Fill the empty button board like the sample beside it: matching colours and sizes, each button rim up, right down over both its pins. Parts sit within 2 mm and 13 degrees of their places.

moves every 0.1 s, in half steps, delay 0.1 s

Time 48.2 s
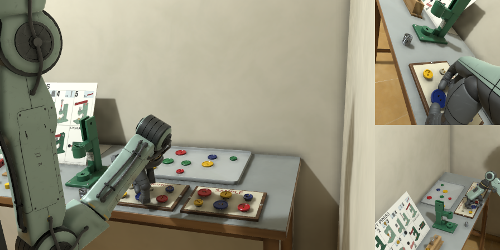C519 R461639511498600499465501594019t522529629i523582631m508553580r487550570e424619429

Rt500499500i500501500
R500498500
R500488500t500498500i500501500
R500476503i499502500
R501472514500504503500t500497500i499503500m500499503r500499503
R503476530498510507500t500498500m500499506r500499506
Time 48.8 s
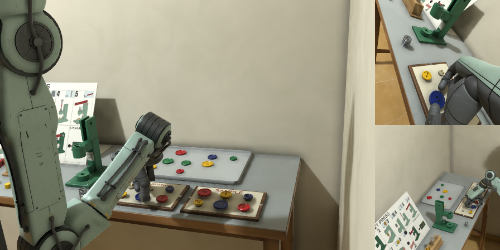C519 R461636511498600499465501594022t522528629i523584631m508553580r487550570e425619430

R504486552494516509500m500500507r500499507
R505496571494522512500m500500506r500499506
R506500585495526514500
R506500592496528515500m500500502
R506498595498530517500r500500501
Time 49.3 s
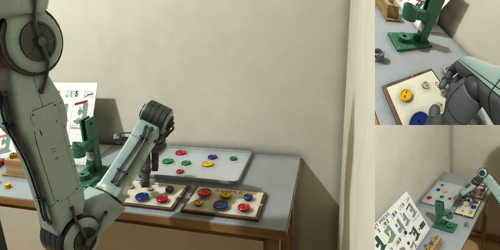C519 R461633527488599495481503598024t522526629i522586631m508552588r487548579e434619441

R507500597498530517500
R507500597498530517500m500500501
R506502592500530517500
R506512585502528516500
R506522575502524513500
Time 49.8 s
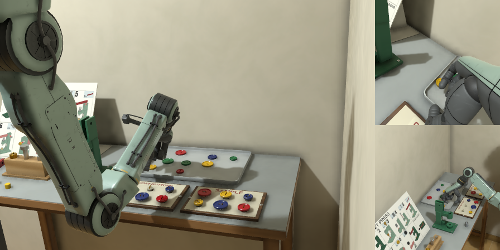C519 R462633553470595497508506599024t522526629i522586631m508552590r487548580e442615458

R505524556502518509500
R503522538502514506500
R503512518
hold
hold
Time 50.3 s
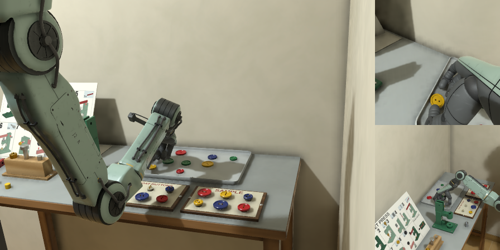C519 R462638567462592502523508597024t522526629i522586631m508552590r487548580e444613464

R500502500
Rt500501500i500499500
R500504500
R499506498
R499512498
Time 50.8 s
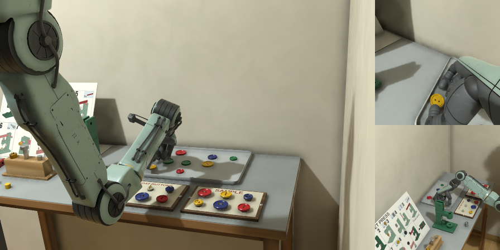C519 R463638567462593502523507597024t522526629i522586631m508552590r487548580e444613464

R500516500
R500514500
R500510500
hold
hold
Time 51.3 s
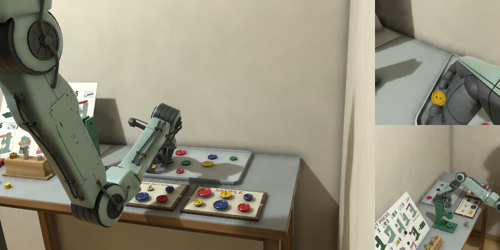C519 R462641567462593503523507597023t522526629i522585630m508552590r487548580e443614463

Rt500502500i500498500
Rt500505500i501495500
hold
Rt500504500i501495500
Ri500495500
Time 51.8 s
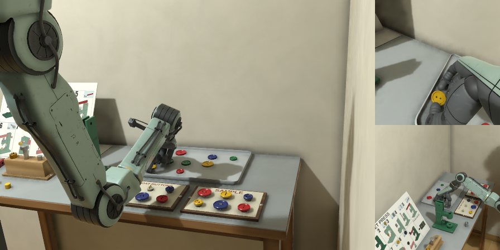C519 R463642567462593503523507597017t522531629i523581630m508552590r487548580e443614462

Ri500495500
Rt500498499i500499500
Rt500501499i500498499m500500498r500500498
Rt501504498i501496498m500499496r500500496
Rt501505498i501495498
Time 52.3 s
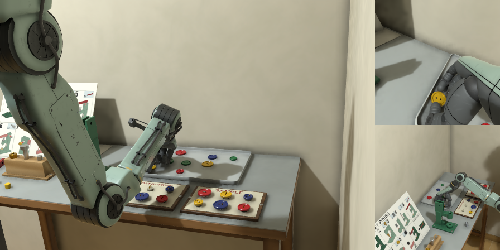C519 R462642567462593503523507597015t522531628i523578630m508552589r487548579e443614462

Rt500506498i501493498m500500496r500500496
Rt500504499i501495499m500500496r500500497
Rt499502499i500496499m500500496r500500497
Rt499503499m500500496r500501497
Rt499503498i500495498m500500496r500501497
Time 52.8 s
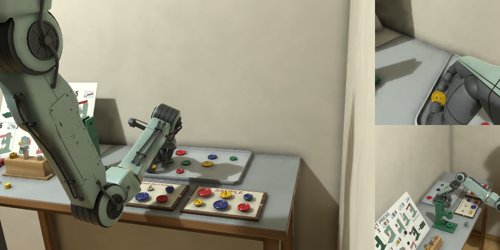C519 R463641567462593503523507597014t523532629i523578631m508552582r487549573e443614462

R500500500t499504498i501494498r500501497
R500490500t499505498i501493498m500501497r500501497
R500476500500502500500t500504498i501494498
R502468496500506500500t500502498i501496498r500501498
R502470489500510500500m500501500r500501500
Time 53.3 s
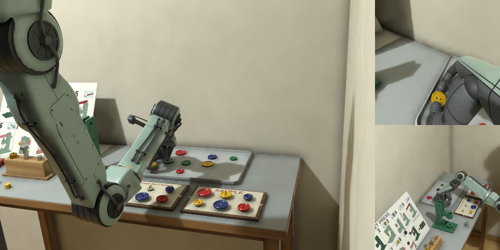C519 R463638567462593503524507597014t522532629i523578631m508553577r487550569e444614463

R501474482500518500500m500501501r500500501
R501480477500526500500m500500502r500500502
R501490472500532500500m500500501
R502496469500534500500t500503498i501495498
R502500469500536500500t500504498i501494498m500501498r500501499
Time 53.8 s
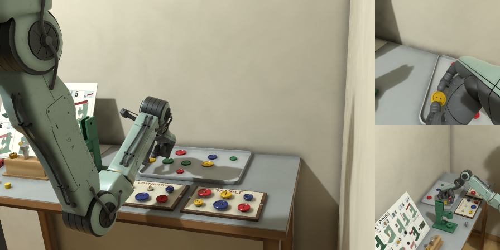C519 R463633561464593512546506589014t522532629i524578631m508553579r487551570e440616457

R502500469500536500500i501493498r500501498
R501500467500536500500t500505498i501492497m500500498
R501500467500536500500
R501502467498534501500m500500499r500500499
R502502469498534501500t500506497
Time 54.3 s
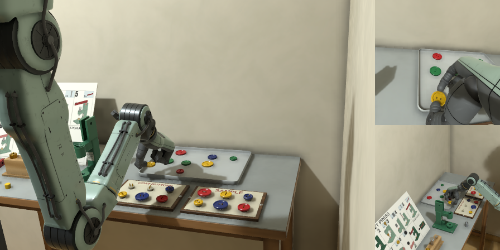C519 R464633552470592524574506567015t523532629i524578631m508554576r487552568e433618445

R500500470499536498500
R502500469499536498500
R501500467500534500500
R502500469500534500500
R500502470500536500500
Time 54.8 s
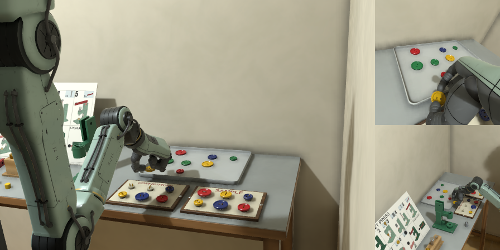C519 R465633544480592533592506539015t523532629i524578631m508554576r487552567e429619437

R500500470498536501500
R500500470497536500500
R500500470499536498500
R500502470500534500500
R500502470498534501500
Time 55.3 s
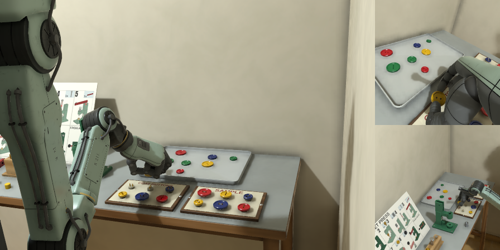C519 R465633536493592538600506504015t523532629i524578631m508554576r487552567e428619433

R500500470498536501500
R500500470498536501500
R500504473498532501500
R501506477497528500500
R500510483497522500500
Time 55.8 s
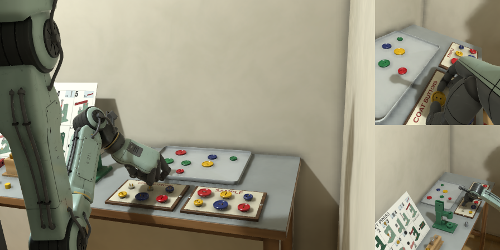C519 R466633527505592538596507472015t523532629i524578631m508554576r487552567e428619433

R500512490498514501500
R501506494500506500500t500504498i501495498
Rt499502498i500496498m500500501r500500501
Rm500500502r500499502
hold
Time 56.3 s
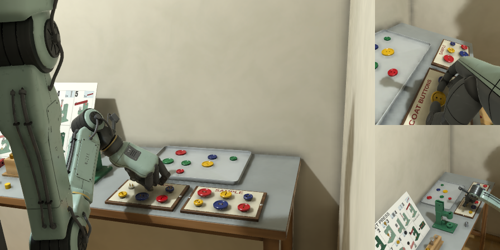C519 R466635525509592537593506463015t522532629i523578631m508554576r487552568e428619434

R498502501498502501500m500499502r500499502
R498504501498508501500
R498506501500512500500
R500510500500508500500
R501510502
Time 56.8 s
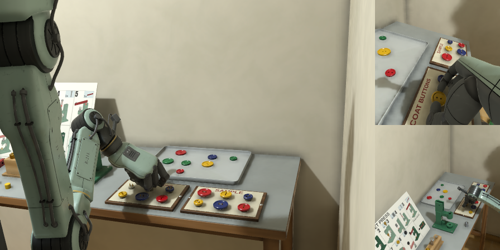C519 R466636525510593536590507458014t522532629i523579631m508553579r487550570e428619436

R501510502
R500508500
R500508497
R500506500
R500504500
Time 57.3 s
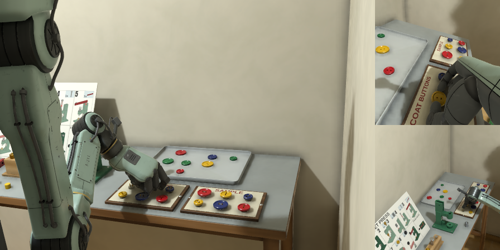C519 R466638525510593536590507457014t522532629i523579631m508553579r487550570e428619435

Rt500502499m500500501
hold
Ri501495498m500501500
Ri501496499m500500499r500500499
Rt500501500i500499500r500500499
R500504500t500499500i500501500m500499500r500500501
R500502500r500500501
R500498500t500498500i500501500
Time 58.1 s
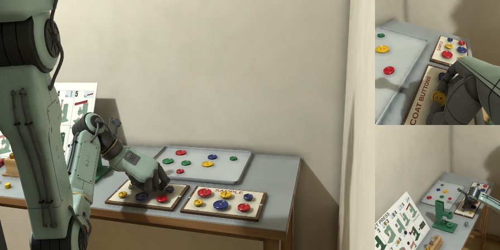C519 R466639525510593536590507457015t522532629i523579631m508553579r487550570e428619435

R501486502i500502500
R501476504t500497500i499504500
R504474515500498500500t500494500i499507500m500500505r500499504
R510476530497494500500t500493500i499508500m500500507r500499506
R518486554496490501500m500500507r500499506
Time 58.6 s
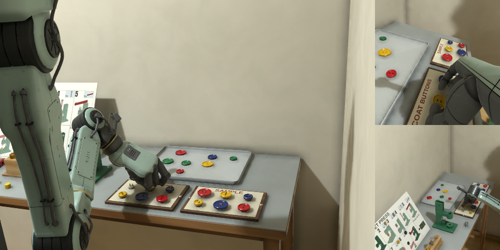C519 R466634527510593537591507458021t522528629i523584631m508552580r487550571e428619438

R523496575496488501500m500500505r500499505
R528498589494486499500m500500504
R530498597493484498500r500499502
R531498599496482498500r500500501
R531500599496482498500
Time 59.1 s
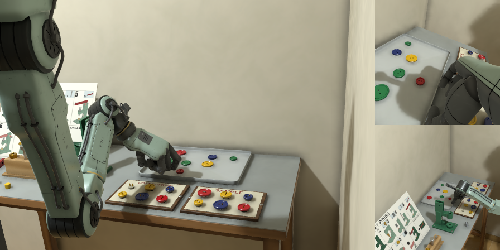C519 R473633547506595532595504469029t522523629i522589631m508552589r487548579e431616458

R532500601496482498500
R531498602496482498500
R530498600496482498500
R531502599495482496500
R528512591498484497500
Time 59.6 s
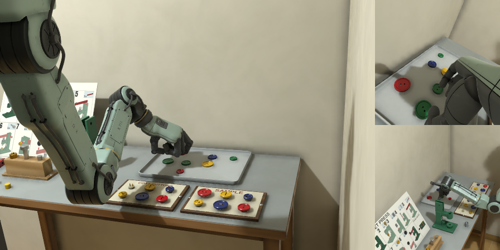C519 R482633575502596527599502485029t522523629i522589631m508552589r487548579e436608480

R522520581498486497500
R518522561499490498500
R513520540500492497500
R504512519502496499500
hold
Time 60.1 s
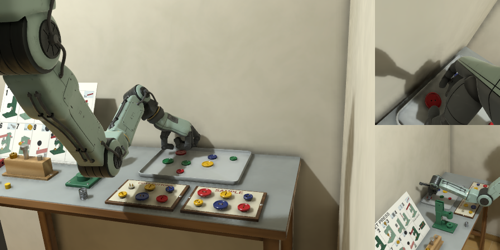C519 R488637594501597523600499497029t522523629i522589631m508552589r487548579e440598494

R500500500
hold
R500502500
R498506501
R497508502
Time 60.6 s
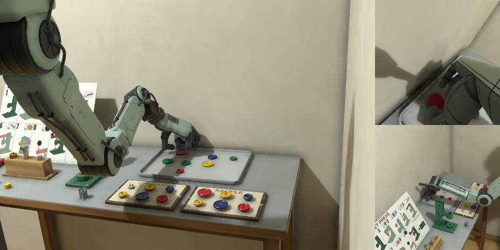C519 R488638595501597524600499497029t522523629i522589631m508552589r487548579e440598495

R498512501
R500514500
R500514500
R500510500
hold
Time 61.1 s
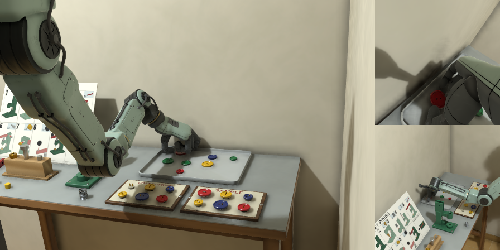C519 R487641596501597524600499497029t522523629i522589631m508552589r487548579e440598494

hold
Rt500501500i500498500
Rt500504500i501495500
hold
Rt500505500i501495500
Rt500504500i500495500
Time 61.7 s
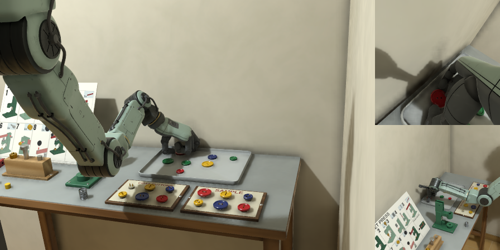C519 R487642596501597524600499497024t522526629i523585631m508552589r487548579e440599494

Ri500495500
Rt500498500i500499500
Rt500501499i500498499m500500499r500500499
Ri500497498m500500497r500500497
R500488500t500505499i500496499m500500496r500500496
